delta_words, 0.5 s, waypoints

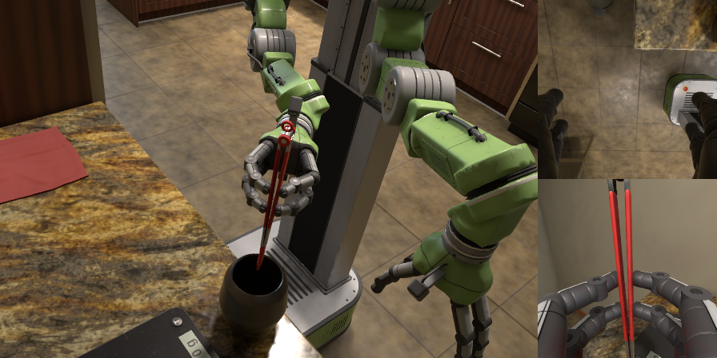R 66 495 520, -21 0 -98, -98 0 21, 6, tips 18 -12 141, 18 10 141, -18 11 141, -18 -10 141. L 290 588 409, 0 100 0, -61 0 79, 126, tips 18 74 147, 18 -74 147, -18 -74 147, -18 74 147. Camera 773, 8 66 75, 99 -12 0

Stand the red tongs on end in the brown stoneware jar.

R down 85 tipaway 0 close 6t500520489i500470481m500475486r500525486 L down 1 tipaway 0
